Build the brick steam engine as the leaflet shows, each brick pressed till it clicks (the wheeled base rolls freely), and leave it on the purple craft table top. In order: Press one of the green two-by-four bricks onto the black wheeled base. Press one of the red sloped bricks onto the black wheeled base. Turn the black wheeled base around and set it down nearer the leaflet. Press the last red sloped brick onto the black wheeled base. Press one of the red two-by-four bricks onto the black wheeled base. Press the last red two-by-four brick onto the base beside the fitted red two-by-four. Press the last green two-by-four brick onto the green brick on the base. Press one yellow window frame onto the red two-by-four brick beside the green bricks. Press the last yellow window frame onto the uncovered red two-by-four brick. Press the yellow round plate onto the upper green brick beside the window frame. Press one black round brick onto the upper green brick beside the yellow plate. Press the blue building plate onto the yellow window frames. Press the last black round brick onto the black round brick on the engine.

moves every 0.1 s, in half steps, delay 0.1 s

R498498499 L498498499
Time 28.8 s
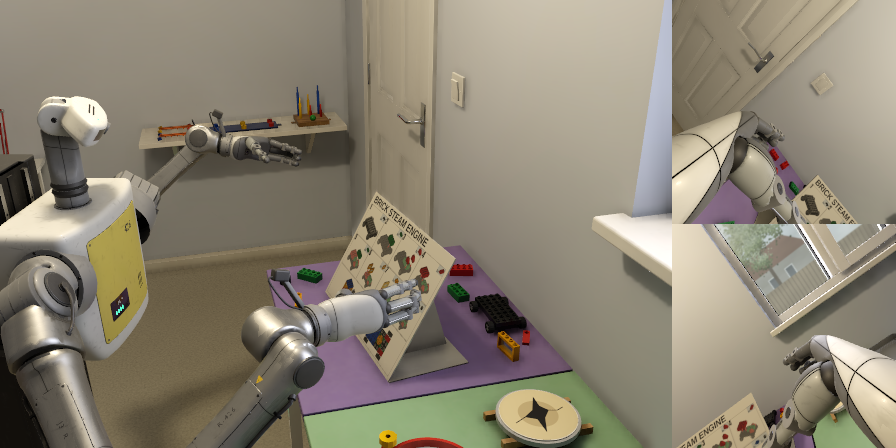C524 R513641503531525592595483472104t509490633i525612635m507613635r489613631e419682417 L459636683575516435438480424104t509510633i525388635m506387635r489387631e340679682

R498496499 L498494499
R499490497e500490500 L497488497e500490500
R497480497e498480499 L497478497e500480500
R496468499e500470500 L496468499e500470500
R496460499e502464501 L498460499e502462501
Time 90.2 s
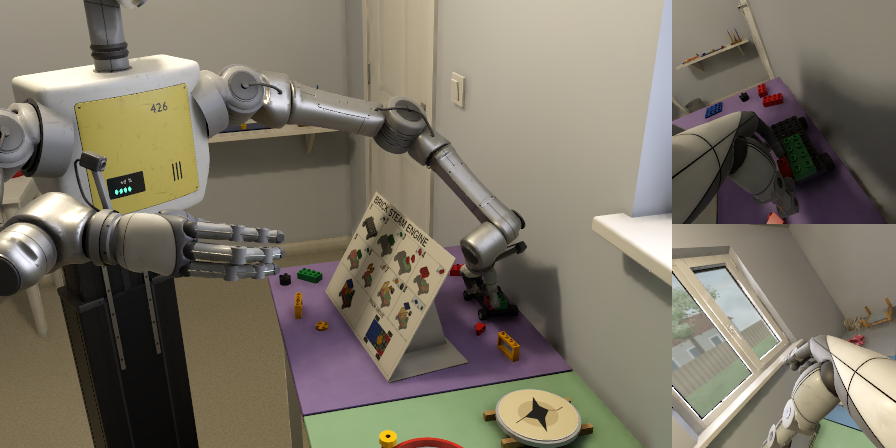C524 R472580432584525547552483416104t509490633i525612635m507613635r489613631e344622431 L586706604528596499522492403018t516474622i518426623m507452571r489455562e532601625

L495476511t500499500m500500506r500501506
L494480505m500500506r500501505
Lr500501503
Lm500500502
hold
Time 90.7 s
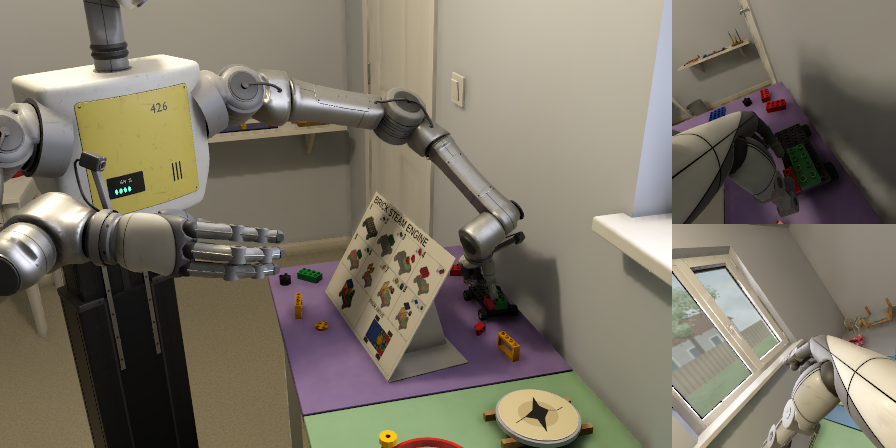C524 R472581432584525547552483416104t509490633i525612635m507613635r489613631e344622431 L585702606528596499522492403018t516473622i518426623m507452579r489457571e532597628

hold
L498496499t501496500i500503500
Lt501495500i500504500
Lt501495500i500504500
Lt501495500i501504500
Lt501495500i501504500
Lt501495500i500504500
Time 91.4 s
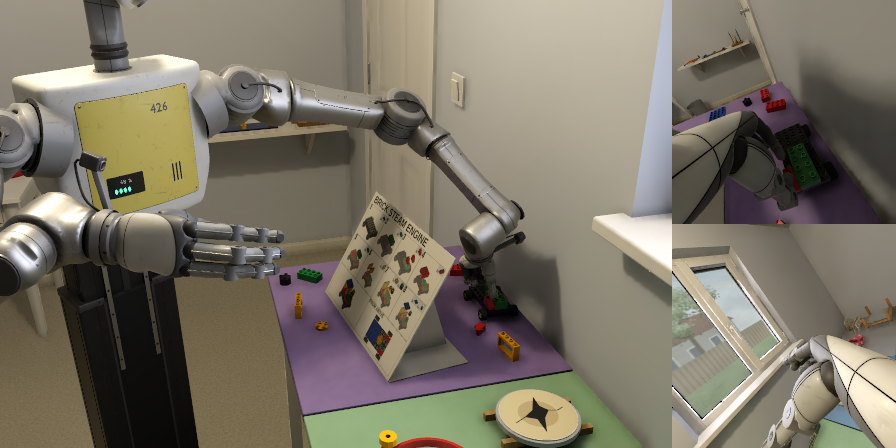C524 R472580432584525547552483416104t509490633i525612635m507613635r489613631e344622431 L585702606528596499522492403009t517467622i518430623m507453580r489457571e532597628

Lt501495500i500504500
Lt501495500i500504500
Lt501495500i501504500
Lt501495500i501505500
Lt501495500
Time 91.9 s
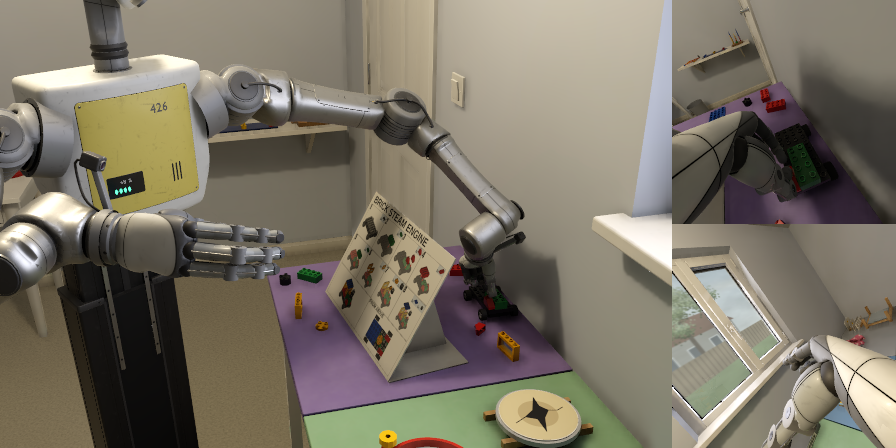C524 R472580432584525547552483416104t509490633i525612635m507613635r489613631e344622431 L585702606528596499522492403000t518459622i519437624m507453580r489457571e532597628

Li500505500
Li500505500
Li500502500
Lt501496498i501503498m500500499r500500499
L498498499m500500497r500500497
Lm500500496r500500497
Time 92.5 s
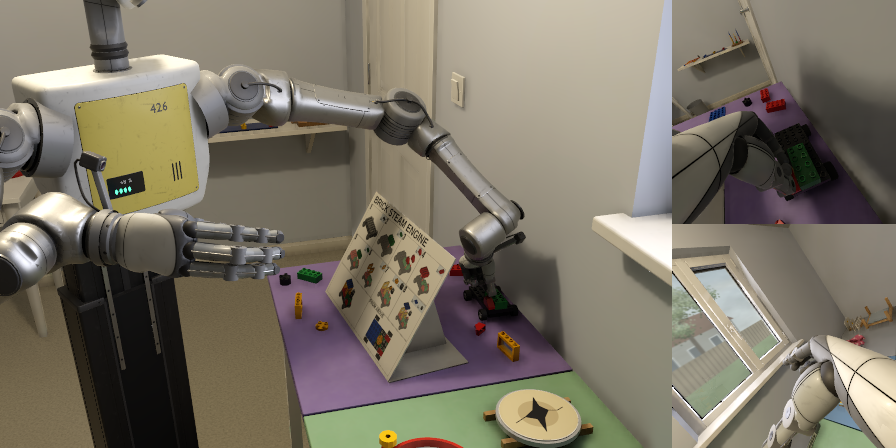C524 R472581432584525547552483416104t509490633i525612635m507613635r489613631e344622431 L585702606528596499522492403000t519455623i519442624m507453579r489457571e532597628

Lt500496499i500503499r500500497
L498500499m500500497r500499498
L498506499r500499498
L498510499
L498510501
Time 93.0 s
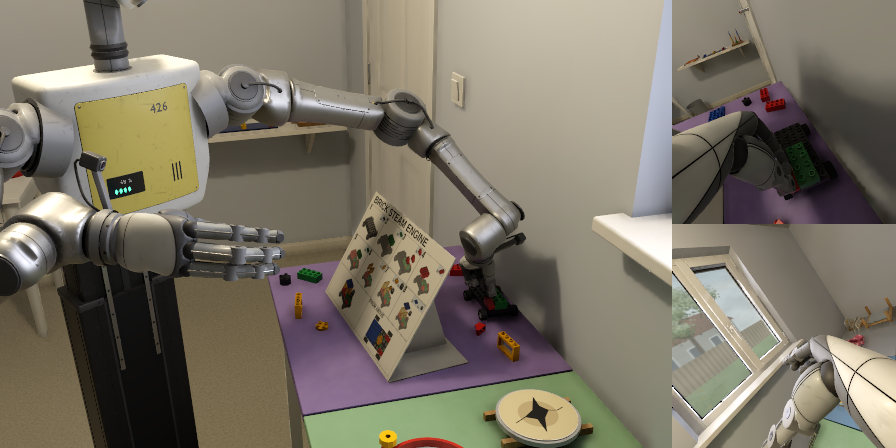C524 R472580432584525547552483416104t509490633i525612635m507613635r489613631e344622431 L585703606528596499522492403000t519454622i519442624m507452574r489456566e532598628

L498508501t501497499
L498510501i501502499
L498512499t501496498i501503498
L498514499t500493498i501507496m500500499r500500499
L498514499t501492498i501509496m500500497r500499497
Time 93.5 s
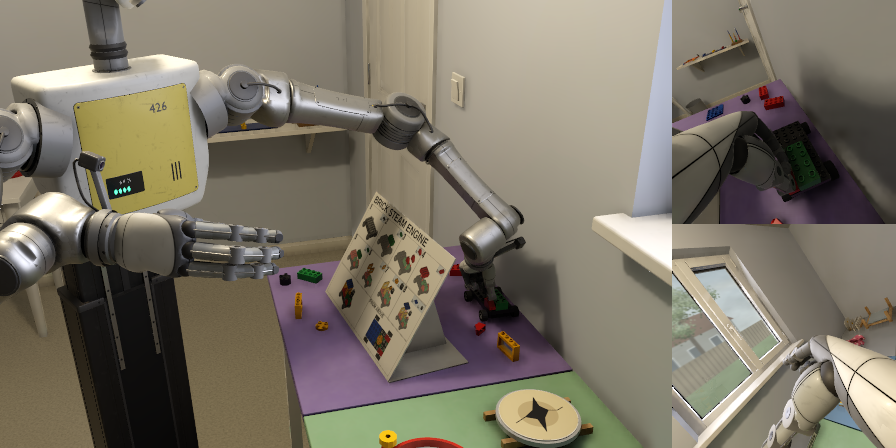C524 R472580432585525547552483416104t509490633i525612635m507613635r489613631e344622431 L585705606528596499522492403000t519453621i520441624m507452574r489456566e532600627

Lt500493499
Lm500500497r500499497
Lm500500497
Lm500499497r500499498
L498514501
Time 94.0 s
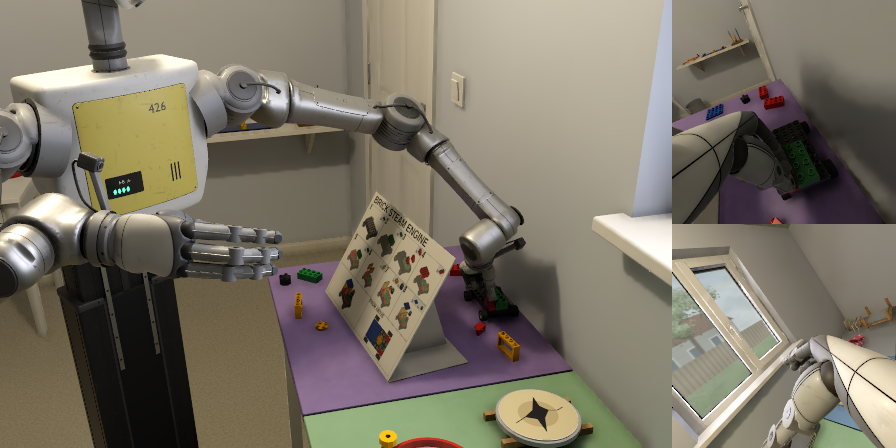C524 R472581431585525547552483416104t509490633i525612635m507613635r489613631e344622431 L585705605529596499522492403000t519452621i519441624m507452570r489454562e532600626

L498516501
L498518501
L498520501
L498522501
hold
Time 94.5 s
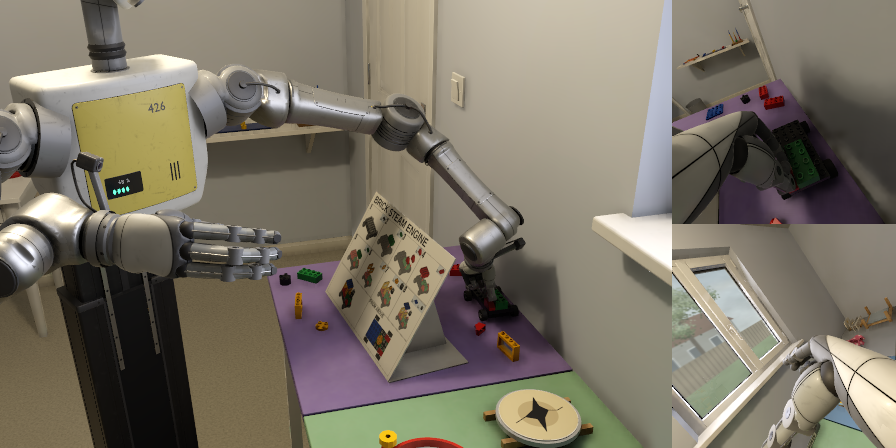C524 R471580431585525547552483416104t509490633i525612635m507613635r489613631e344622431 L585705605529596499523492403000t519452620i519441624m507451568r489453560e532600626

hold
L498512501
L496504501
L496498501
L496496501
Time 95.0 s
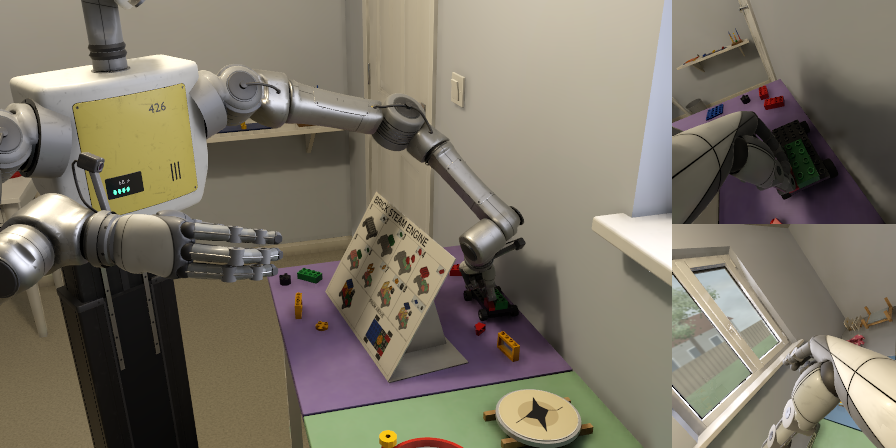C524 R472581431584525547552483416104t509490633i525612635m507613635r489613631e344622431 L585705606528596499522492403000t519452621i519441624m507451568r489453560e532600626

L496494501
L496492501t501493498
L498492501t501493497
L498492499t501493497
L498494499t501493497
